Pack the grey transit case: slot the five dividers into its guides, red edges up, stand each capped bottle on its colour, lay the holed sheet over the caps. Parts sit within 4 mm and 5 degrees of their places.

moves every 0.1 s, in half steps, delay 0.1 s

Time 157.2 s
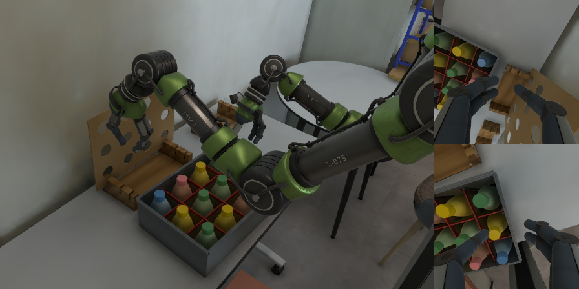C538 R538675486500600500577500564058t500462645i512537646m488537646e625646460 L458651450499600500405499533023t500519645i512479646m488480646e538626394

R566496542500500500500 L490434666503526500500t500502501i500501501m500501501
R546498527 L491438658503526500500t500496499i500503499m500503499
R525498514 L492444638501524502500t500504502i500499501m500499501
L493454612501520502500t500503501
R506498501 L496464581501514502500
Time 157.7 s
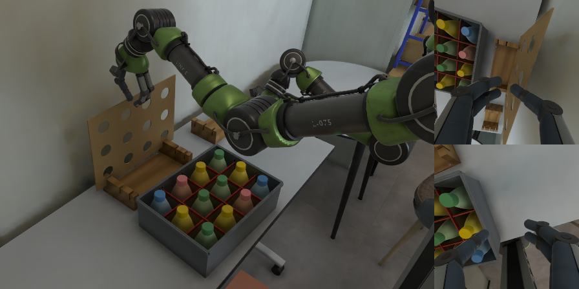C538 R551674495500600500577500564059t500462645i512537646m488537646e631646458 L456639483499600500413499549014t500515644i512484646m488484646e529606413

L498476553
L498486528503504500500
hold
hold
L502498499
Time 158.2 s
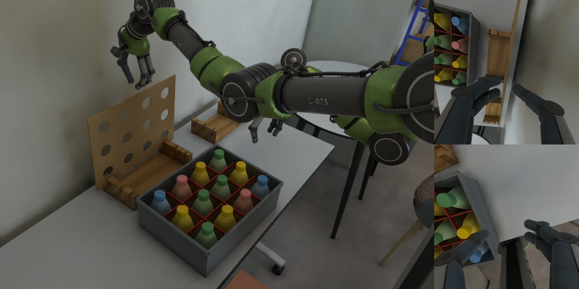C538 R552674495500600500577500564059t500462645i512537646m488537646e631646458 L455634494499600501416498554019t500518645i512482647m488483647e527594420

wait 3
R500498497 L502498496
R499498496 L501498494
L500498493
hold
hold
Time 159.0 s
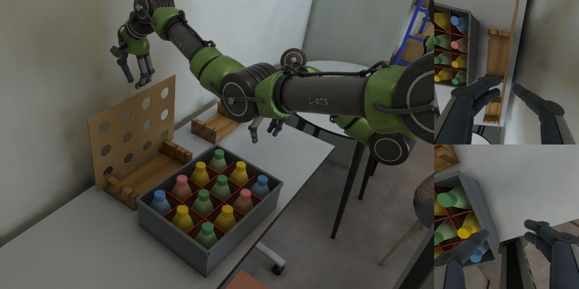C538 R551674495500600500577500564059t500462645i512537646m488537646e631646458 L454634494499600501416498554019t500518645i512482647m488483647e527594420

L502498496
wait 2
L503532498
L500564497
L502578496
L500568497501502502500t500496500i500504500m500504500
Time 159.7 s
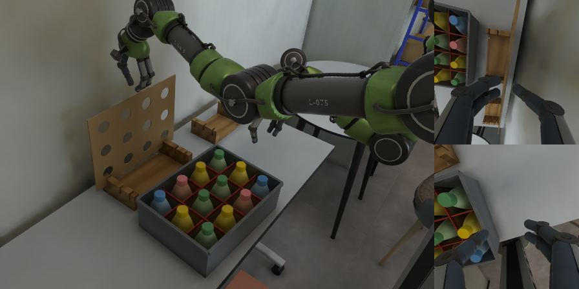C538 R551674495500600500577500564059t500462645i512537646m488537646e631646458 L455638494499600501416498554019t500518645i512482647m488483647e527595420

L502548496t500495500i500505500m500505500
L502530496i500505500m500505500
Lt500495500i500505500m500505500
Lt500495500i500505500m500505500
Lt500495500i500505500m500505500
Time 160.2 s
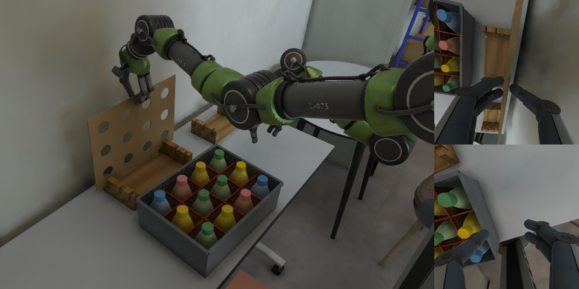C538 R551674495500600500577500564059t500462645i512537646m488537646e631646458 L454648494498600501417498555008t500513645i512488647m488488647e528598419

L500496497t500495500i500506500m500505500
L502478499t500499500i500501500m500501500
L504454495t500492496i500506497m500507497
L515428487500502500500t500484491i500512493m500513493
L532412475t500479488i500516492m500517491
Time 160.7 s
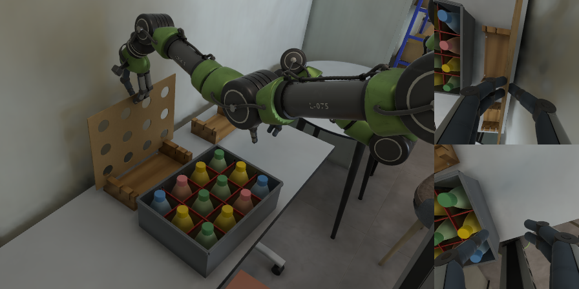C538 R551674495500600500577500564059t500462645i512537646m488537646e631646458 L454646494498600502416498555000t500509646i512492647m488492647e528598419

L558420457502504503500t500481489
L581438438506504508500t500481489m500517492
L599460425512504516500i500516492
L608474417516504523500
L611486414520504528500
